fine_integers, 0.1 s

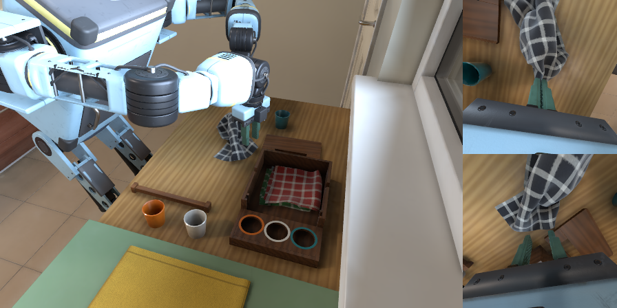R 490 76 65, 1 1 -100, 31 95 2, 34. L 382 234 76, 4 -14 -99, -99 -13 -2, 2. Base. Camera 767 -633 605, -34 71 -62, 90 43 0
49040,7629,6453,4903,30953,230,3366,38163,23423,7626,22905,-20202,1915,183,0,0,0

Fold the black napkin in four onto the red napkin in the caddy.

48997,7719,5853,5038,30931,229,3366,38158,23433,7620,22900,-20199,1905,100,3,5,0
